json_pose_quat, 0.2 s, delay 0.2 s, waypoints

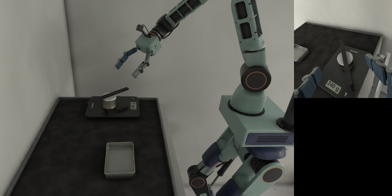R 535 -111 160, 62 52 -59, 65 -76 0, 105. Camera 521 835 552, -7 -87 -49, -100 6 4
{"arm": {"position": [0.535, -0.111, 0.160], "rotation": [0.157, -0.836, -0.307, -0.427], "gripper": 0.105}}

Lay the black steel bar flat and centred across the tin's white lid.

{"done": true}
